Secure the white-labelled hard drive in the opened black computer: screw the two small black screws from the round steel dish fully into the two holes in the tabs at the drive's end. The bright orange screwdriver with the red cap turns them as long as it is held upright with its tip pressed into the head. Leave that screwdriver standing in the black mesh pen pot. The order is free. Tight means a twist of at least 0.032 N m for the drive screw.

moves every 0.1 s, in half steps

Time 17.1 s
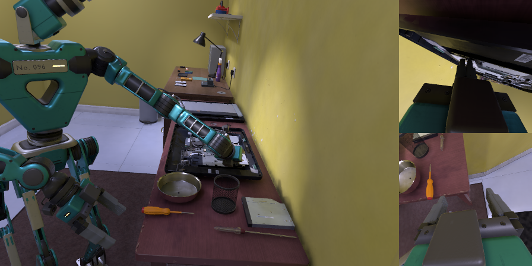C522 R461618377574567506503506400094e353553364 L549627489544561566411521540005e475579504

L502500500
hold
hold
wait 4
L500498500
hold
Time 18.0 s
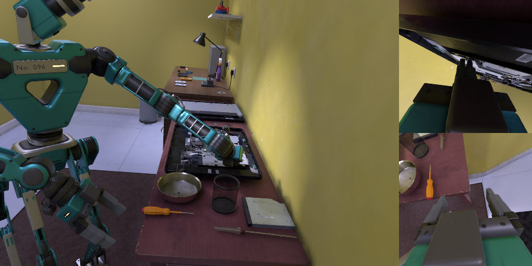C522 R461618377574567506503506400094e353553364 L550627488544561566411521540005e475579504

hold
hold
hold
L500502500
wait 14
L499500502
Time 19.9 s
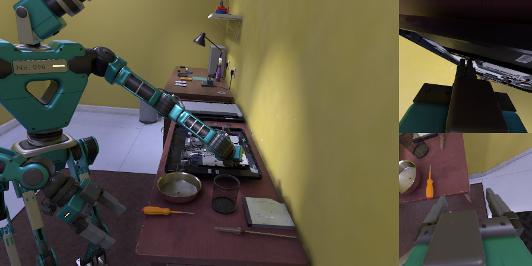C522 R461618377574567506503506400094e353553364 L550627488544561566411521540005e475579504

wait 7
L500498498
hold
L500500500
hold
hold
